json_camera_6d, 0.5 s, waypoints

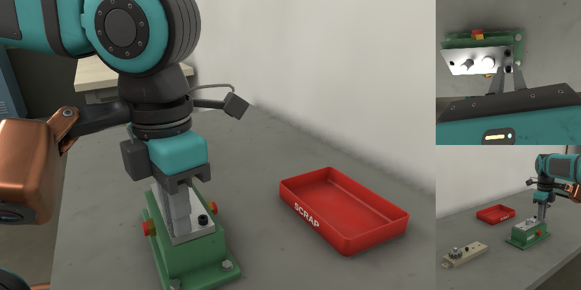R -51 92 365, 7 91 41, 54 32 -78, 19. Camera 323, -7 -91 -42
{"arm": {"position": [-0.051, 0.092, 0.365], "rotation": [0.841, -0.273, 0.467, 0.537, 0.317, -0.782], "gripper": 0.019}}

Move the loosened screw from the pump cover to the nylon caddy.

{"arm": {"position": [-0.051, 0.092, 0.364], "rotation": [0.777, -0.306, 0.550, 0.626, 0.285, -0.725], "gripper": 0.000}}
